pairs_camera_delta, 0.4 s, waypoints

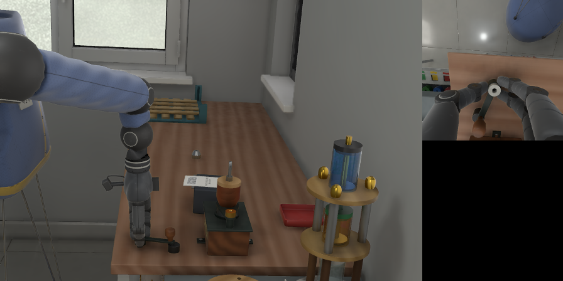R -177 236 1528, -1 95 32, -8 -32 94, 16, tips 0 -20 176, 15 18 177, -15 19 177. Base. Camera 737, 6 -95 -31

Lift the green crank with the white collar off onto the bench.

position x=+0 y=+0 z=+0 grip=-15 thumb thumb_x=+0 thumb_y=+13 thumb_z=-5 index index_x=+0 index_y=-7 index_z=-3 middle middle_x=+0 middle_y=-10 middle_z=-3 | base forward=+0 left=+0 turn_left=+0.0
